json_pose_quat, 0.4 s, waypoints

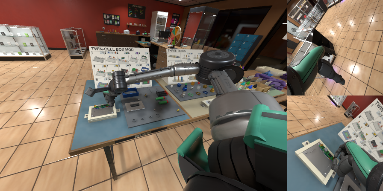R 535 -195 37, 5 1 -100, 100 -4 5, 0, tips 17 36 106, 19 55 108, 6 44 72, -10 41 65, -22 40 58. L 477 359 297, 0 0 -100, -85 -53 0, 96, tips 15 12 123, 21 -106 124, 4 -106 125, -13 -107 122, -28 -104 102. Base. Head -40 30. Camera 130 -59 400, 59 -56 -59, -64 -76 9
{"right": {"position": [0.535, -0.195, 0.037], "rotation": [0.017, 0.721, 0.692, 0.022], "gripper": 0.000, "thumb": [0.017, 0.036, 0.106], "index": [0.019, 0.055, 0.108], "middle": [0.006, 0.044, 0.072], "ring": [-0.010, 0.041, 0.065], "little": [-0.022, 0.040, 0.058]}, "left": {"position": [0.477, 0.359, 0.297], "rotation": [0.000, -0.875, 0.484, -0.001], "gripper": 0.096, "thumb": [0.015, 0.012, 0.123], "index": [0.021, -0.106, 0.124], "middle": [0.004, -0.106, 0.125], "ring": [-0.013, -0.107, 0.122], "little": [-0.028, -0.104, 0.102]}, "base": [0.000, 0.000, 0.000], "head": [-0.704, 0.522]}

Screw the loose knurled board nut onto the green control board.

{"right": {"gripper": 0.003, "thumb": [0.017, 0.033, 0.106], "index": [0.021, 0.060, 0.108], "ring": [-0.010, 0.041, 0.064], "little": [-0.022, 0.040, 0.059]}, "left": {"position": [0.478, 0.360, 0.297]}, "head": [-0.694, 0.525]}
